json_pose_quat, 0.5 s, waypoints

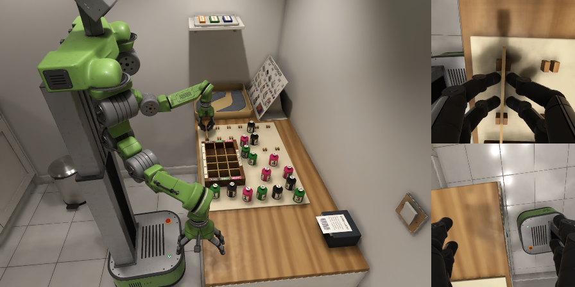R 311 -525 133, 0 0 -100, -98 17 0, 126, tips 18 -74 147, 18 74 147, -18 74 147, -18 -74 147. L 444 274 47, 0 0 -100, 100 -7 0, 6, tips 18 11 147, 18 -11 147, -18 -11 147, -18 12 147. Base. Camera 277 -1020 992, 13 76 -63, 99 -17 0
{"right": {"position": [0.311, -0.525, 0.133], "rotation": [0.001, -0.643, 0.766, 0.000], "gripper": 0.126, "thumb": [0.018, -0.074, 0.147], "index": [0.018, 0.074, 0.147], "middle": [-0.018, 0.074, 0.147], "ring": [-0.018, -0.074, 0.147]}, "left": {"position": [0.444, 0.274, 0.047], "rotation": [0.001, -0.731, -0.682, 0.000], "gripper": 0.006, "thumb": [0.018, 0.011, 0.147], "index": [0.018, -0.011, 0.147], "middle": [-0.018, -0.011, 0.147], "ring": [-0.018, 0.012, 0.147]}, "base": [0.000, 0.000, 0.000]}

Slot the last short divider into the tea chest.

{"right": {"position": [0.311, -0.524, 0.133]}, "left": {"position": [0.444, 0.273, 0.056], "gripper": 0.000, "thumb": [0.018, -0.005, 0.140], "index": [0.018, 0.011, 0.136], "middle": [-0.018, 0.013, 0.136], "ring": [-0.018, -0.010, 0.137]}}
